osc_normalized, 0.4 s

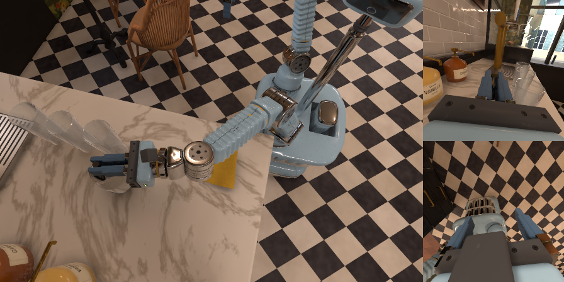R 424 -202 890, 0 0 -100, 0 -100 0, 94. L 550 627 1098, 95 31 4, 31 -95 -7, 14. Camera 275 695 1581, 9 -36 -93, -97 -25 0

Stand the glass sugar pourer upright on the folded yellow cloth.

[0.000, 0.001, 0.000, 0.000, 0.000, 0.000, -1.00, -0.050, 0.003, 0.005, -0.006, -0.002, -0.028, 1.00]
